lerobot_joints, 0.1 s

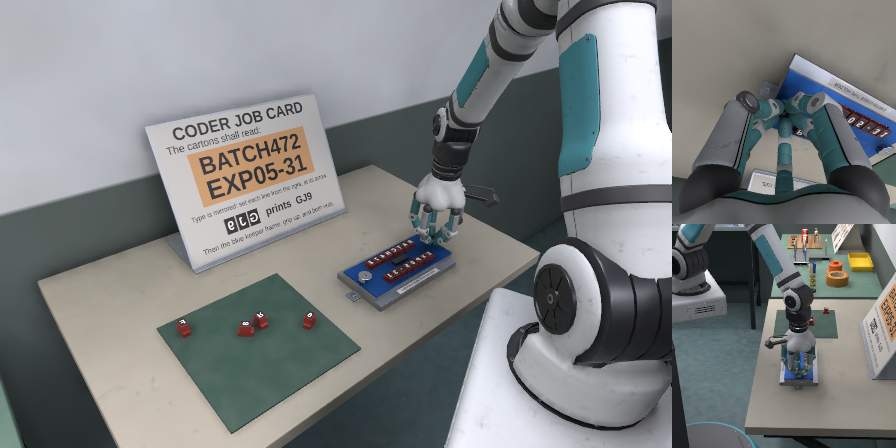R joints 60 31 113 1 37 -98, 309 -420 47, 1 0 -100, 79 62 0, 12, tips 0 -14 144, 14 -5 145, 9 11 145, -7 12 145, -14 -5 145. Torso joints 701. Camera 174 427 604, 33 -77 -55, -90 -43 6
{"j1.pos": 59.6, "j2.pos": 30.6, "j3.pos": 112.5, "j4.pos": 0.5, "j5.pos": 36.7, "j6.pos": -98.1, "grip.pos": 8, "thumb_x.pos": 0.0, "thumb_y.pos": -13.6, "thumb_z.pos": 143.7, "index_x.pos": 14.4, "index_y.pos": -4.9, "index_z.pos": 145.0, "middle_x.pos": 9.4, "middle_y.pos": 11.2, "middle_z.pos": 144.8, "ring_x.pos": -7.4, "ring_y.pos": 12.3, "ring_z.pos": 145.2, "little_x.pos": -13.9, "little_y.pos": -4.5, "little_z.pos": 145.1, "t1.pos": 701.0}

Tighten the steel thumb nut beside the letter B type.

{"j1.pos": 59.5, "j2.pos": 30.9, "j3.pos": 112.4, "j4.pos": 0.2, "j5.pos": 36.9, "j6.pos": -71.9, "grip.pos": 10, "thumb_x.pos": 0.0, "thumb_y.pos": 6.9, "thumb_z.pos": 128.7, "index_x.pos": -18.1, "index_y.pos": 6.1, "index_z.pos": 117.4, "middle_x.pos": -11.1, "middle_y.pos": -15.3, "middle_z.pos": 117.3, "ring_x.pos": 12.1, "ring_y.pos": -16.3, "ring_z.pos": 116.7, "little_x.pos": 19.6, "little_y.pos": 6.4, "little_z.pos": 116.6, "t1.pos": 700.8}
